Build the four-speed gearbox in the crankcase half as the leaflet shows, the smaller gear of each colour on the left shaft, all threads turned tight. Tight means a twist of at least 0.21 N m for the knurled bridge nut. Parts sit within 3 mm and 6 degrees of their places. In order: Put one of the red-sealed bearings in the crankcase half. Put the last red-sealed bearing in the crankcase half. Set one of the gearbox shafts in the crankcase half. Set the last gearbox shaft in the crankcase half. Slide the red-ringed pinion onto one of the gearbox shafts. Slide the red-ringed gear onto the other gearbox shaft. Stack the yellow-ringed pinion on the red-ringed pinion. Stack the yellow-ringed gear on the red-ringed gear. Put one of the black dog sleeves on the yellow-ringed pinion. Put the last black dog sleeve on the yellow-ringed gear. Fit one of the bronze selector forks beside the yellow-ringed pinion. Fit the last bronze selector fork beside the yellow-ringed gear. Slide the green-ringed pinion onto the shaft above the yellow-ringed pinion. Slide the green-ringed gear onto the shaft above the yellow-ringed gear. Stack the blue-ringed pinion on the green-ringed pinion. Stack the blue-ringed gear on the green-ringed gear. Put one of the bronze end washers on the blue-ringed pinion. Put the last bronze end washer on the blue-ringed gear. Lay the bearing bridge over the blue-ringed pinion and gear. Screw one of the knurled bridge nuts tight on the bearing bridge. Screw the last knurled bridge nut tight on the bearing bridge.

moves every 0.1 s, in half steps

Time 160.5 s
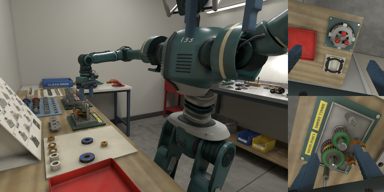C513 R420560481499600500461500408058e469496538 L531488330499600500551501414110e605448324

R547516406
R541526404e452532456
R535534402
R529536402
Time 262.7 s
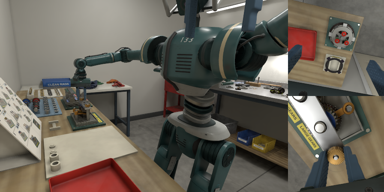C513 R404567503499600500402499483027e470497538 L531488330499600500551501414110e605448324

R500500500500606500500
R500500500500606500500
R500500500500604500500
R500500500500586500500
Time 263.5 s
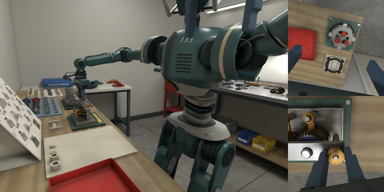C513 R404567503499600500430499572027e470497538 L531488330499600500551501414110e605448324

hold
R500500500500500500510
R500500500500498500508
R500500500500478500500
R500500500500452500500
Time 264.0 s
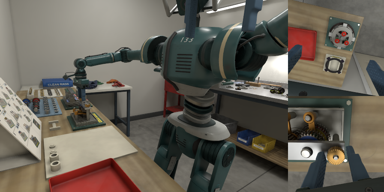C513 R404567503499600500426499568035e470497538 L531488330499600500551501414110e605448324

R500500500500424500500
R500500500500404500500
R500502500500396500500
R500502500500394500500
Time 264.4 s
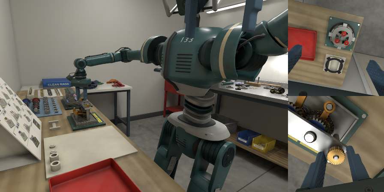C513 R404567503499600500400499510035e470497538 L531488330499600500551501414110e605448324

R500500500500394500500
R500498500500394500500
R500500500500394500500
R500500500500394500500
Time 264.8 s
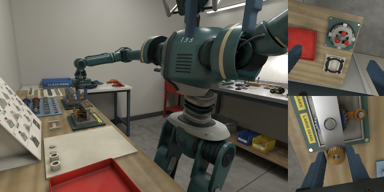C513 R404567503499600500422500437035e470497538 L531488330499600500551501414110e605448324

R500500500500394500500
R500500500500394500500
R500500500500394500500
R500500500500394500500
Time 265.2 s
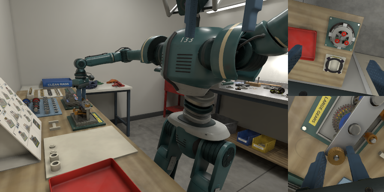C513 R404567503499600500489500401035e470497538 L531488330499600500551501414110e605448324

R500500500500394500500
R500500500500394500500
R500500500500394500500
R500500502500394500500
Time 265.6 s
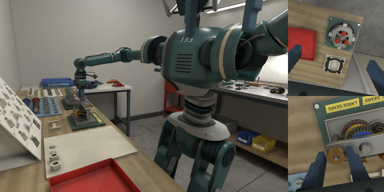C513 R404567503499600500562500422035e470497538 L531488330499600500551501414110e605448324

R500500502500394500500
R500500500500394500500
R500500500500394500500
R500500500500394500500
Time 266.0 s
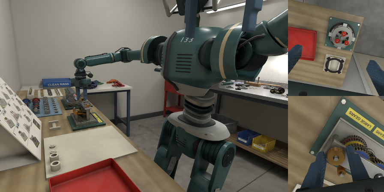C513 R404567503500600500599500488035e469497538 L531488330499600500551501414110e605448324

R500500500500394502500
R500500500500394502500
R500500500500394500500
R500500500500394500500
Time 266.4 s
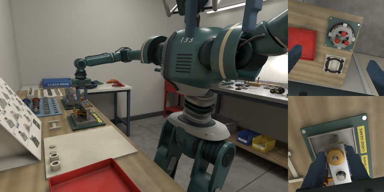C513 R404567503499600500579500561035e470497538 L531488330499600500551501414110e605448324

R500500500500394500500
R500500500500394500500
R500500500500392500500
R500500500500396500500
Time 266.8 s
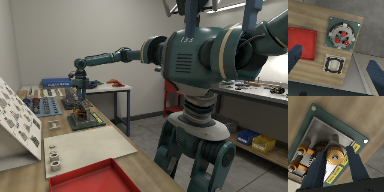C513 R404567503500600500513500599035e470497538 L531488330499600500551501414110e605448324

R500500500500414500500
R500500500500436500465
R500500500500466500500
R500500500500492500500
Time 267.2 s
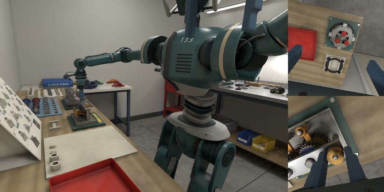C513 R405567503500600500466500594028e469497538 L531488330499600500551501414110e605448324

R500500502500522500500
R500500502500548500500
R500500500500576500500
R500500502500596500500
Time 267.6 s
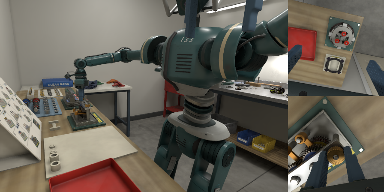C513 R405567503500600500497500600027e469497538 L531488330499600500551501414110e605448324

R500500502500604500500
R500500502500606500500
R500500502500606500500
R500500502500606500500
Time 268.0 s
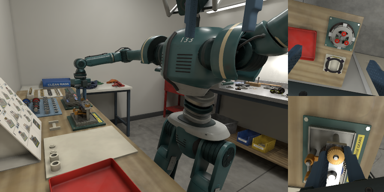C513 R404567502500600500567500574027e470497538 L531488330499600500551501414110e605448324

R500500502500606500500
R500500502500608500500
R500500502500606500500
R500500504500606500500
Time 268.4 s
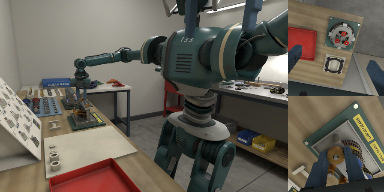C513 R404567502499600500600501505027e470497538 L531488330499600500551501414110e605448324

R500500504500606500500
R500500504500606498500
R502500504500606498500
R502500502500606498500
